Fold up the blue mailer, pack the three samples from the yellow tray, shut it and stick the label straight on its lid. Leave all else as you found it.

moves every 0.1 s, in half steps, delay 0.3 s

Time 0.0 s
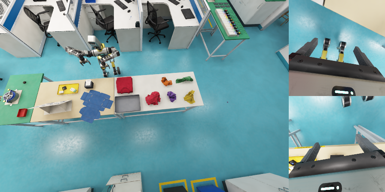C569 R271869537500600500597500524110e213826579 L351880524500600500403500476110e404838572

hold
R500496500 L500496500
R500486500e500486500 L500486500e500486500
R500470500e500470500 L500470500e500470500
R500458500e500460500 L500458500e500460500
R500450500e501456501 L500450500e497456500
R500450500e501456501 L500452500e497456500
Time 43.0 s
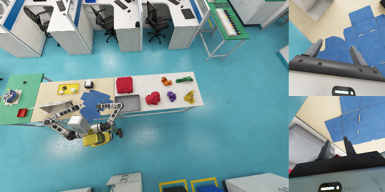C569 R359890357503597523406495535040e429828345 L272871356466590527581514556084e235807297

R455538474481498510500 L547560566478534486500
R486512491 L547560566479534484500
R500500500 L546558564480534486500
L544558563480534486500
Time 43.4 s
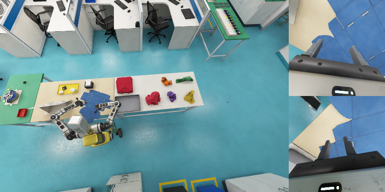C569 R345903348493600503406493533040e419836351 L282885370482597518594512531084e242817310

L543556561480534486500
L540552559482532487500
L528534540489522491500
L511514514
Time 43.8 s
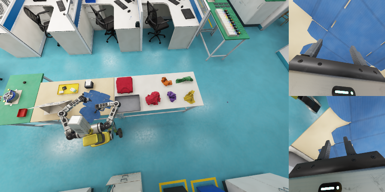C569 R344903348493600503406492533040e420836351 L292897384496600505600504504084e255831322

hold
hold
R500524503 L500524503
R501548504 L503550506
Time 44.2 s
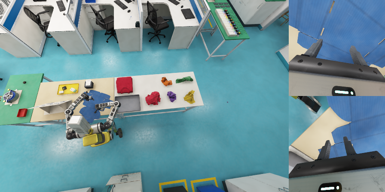C569 R345903348493600503406492533040e420836351 L296902389500600500600500494084e263837325

R501558507 L503562506
R503554506e494520503 L500558506
R500536503 L501542504500500500500
R500518500 L501528501
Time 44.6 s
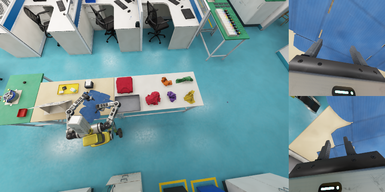C569 R345909349493600503406492533040e419839351 L296909390500600500600500494084e265840326

R501508499 L500522500
L499520499
L499520499
hold
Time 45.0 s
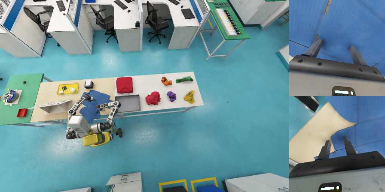C569 R345916350493600503406492533040e418842352 L296917390500600500600500494084e267846326

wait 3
R499500504
hold
R499500504
hold
hold
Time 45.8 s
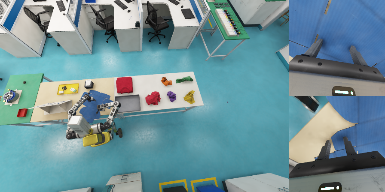C569 R345916350493600503406492533040e418843352 L296917390500600501600500494084e267846326

R499508501 L500526500
R499512501 L500530500
R500510503 L499532499
hold
hold
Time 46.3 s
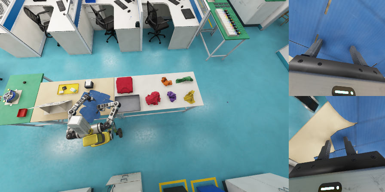C569 R345917350493600503406492533040e418843352 L296917390500600501600500494084e268846326

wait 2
R491502506
R483502508
R484502507
R489500506500498503500
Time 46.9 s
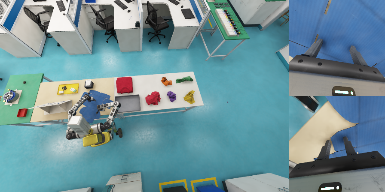C569 R345918350493600503406492533040e418844352 L296917390500600501600500494084e268846326

R489490506500498506500 L500532500
R489480506501500507500
R487474507504500510500
R486472508504500510500
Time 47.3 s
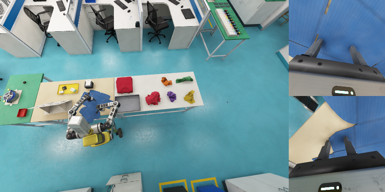C569 R344918350494600502406493533041e416844352 L296917391500600501600500494084e268846326

R481468510504500513500
R477468511503500514500
R472470514504500516500
R467472515505500514500
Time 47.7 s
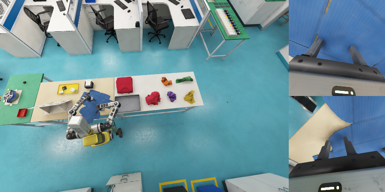C569 R343913350489599504406489533041e418842352 L296917391500600501600500494083e268846326

R462478518507498516500
R457486519505498517500
R452494519505500520500
R449504522505500520500
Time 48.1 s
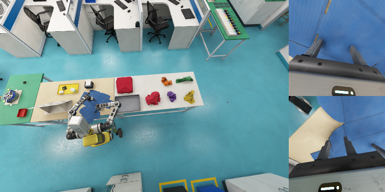C569 R339905352482598507408481533041e420839351 L296917391500600501600500494083e268846326

R447514521505500520500
R447524521507500521500
R452536519505500520500e489526506
R459548515504500518500
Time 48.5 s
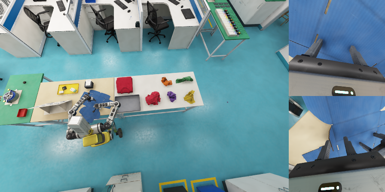C569 R331899355471595510410469532040e418839352 L296917391500600501600500494083e268846327

R467558512504500516500
R463534516508500520500
R472538514507500521500
R480542511507500521500
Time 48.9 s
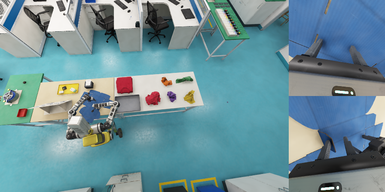C569 R321903358458590514416455530040e415843353 L296917391500600501600500494083e268846326

R490528507
R497506503
R508480500496500490500
R521460496492500480500
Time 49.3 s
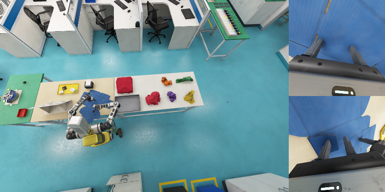C569 R315911360445581519424441527040e415852352 L296917391500600501600500494083e268846326

R535458491492500474500
R547470485490498473500
R540490489489500474500
R527508496492500477500
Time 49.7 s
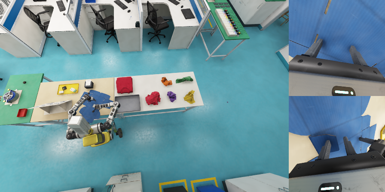C569 R318905359452586517419449529040e415845353 L296917391500600501600500494083e268846327

R520518497493500479500
R518518496492500480500
R517516497492500480500e480488505
R517516497493500479500
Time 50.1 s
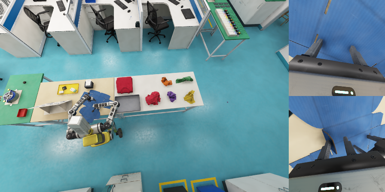C569 R325903357466593512412464531040e415841353 L296917391500600501600500494083e268846326

R518516496493500479500
R517516497493500482500
R510510499494500489500
hold
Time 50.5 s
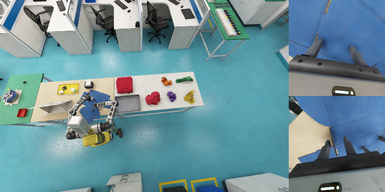C569 R329906355481598507408480532040e410839354 L296917391500600501600500494083e268846327

hold
hold
hold
R499504504
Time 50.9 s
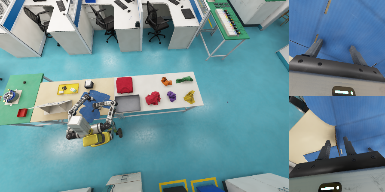C569 R332908354490599503406489533040e407839355 L296917391500600501600500494083e268846326

R499506504
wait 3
R500502503500500500460 L499520499
L499508499
R500502503 L500496500
L499484499
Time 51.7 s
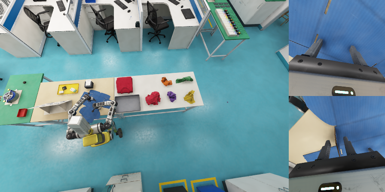C569 R331909354490599503406489533040e407839355 L296917391500600501600500494083e268846326

R509500497500492500500 L502484490500496500500
R518500493500484500500 L503494480500492500500
R527502490500480500500 L505500473500488500500
R531502492500474500500 L506500466500486500500
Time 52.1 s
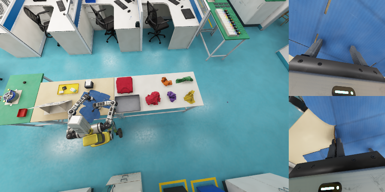C569 R332909355490599503406489532002e408839354 L296915390500600500600500494084e266844326

R534502492500470500500 L505500462500484500500e472480491
R537502492500470500500 L506500460500484500500e473476490
R537502495501470499500 L505500459499484499500
R534502498501468499500 L505500462499484499500
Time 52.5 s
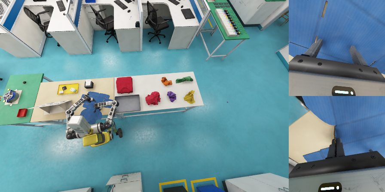C569 R337909353489599502402489518002e413839353 L297915385500600500600500502084e261842325

R530502499499470499500 L502502465500484500500
R527502502499474499500 L502502467500486500500
R521502502501478499500 L502500470500488500500
R516502502501480499500 L502502476500490500500
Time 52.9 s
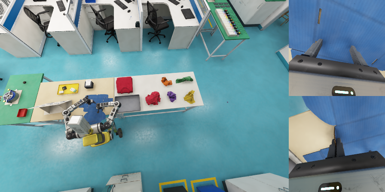C569 R344909352489599499401489494002e421839350 L298915376500600500599500515084e255838322

L502504487500494500500
L500506497
R501502501500500500500 L500514500
L500520500
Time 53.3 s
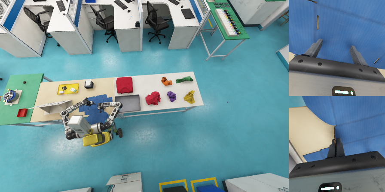C569 R349909352490599497403489476002e425839348 L298915370500600501597500524084e251836320

L500524500
L500530500
L500532500
hold
